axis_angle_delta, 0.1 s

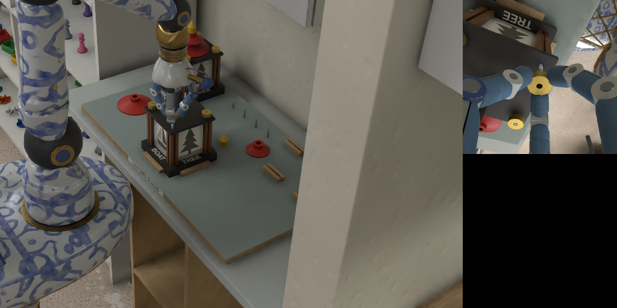R 358 37 182, 1 1 -100, -99 17 -1, 16, tips 0 -16 147, 14 8 146, -14 8 147. Base. Camera -397 -1144 1173, 49 62 -62, 81 -58 5

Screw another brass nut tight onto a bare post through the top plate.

position: 0.0 0.0 -0.5; rotation: 0.07 -1.00 -0.03 0.1; gripper: 0.1; thumb: 0.0 1.1 -0.6; index: -1.0 -0.9 -0.6; middle: 1.1 -0.8 -0.6
base: 0.0 0.0 0.0
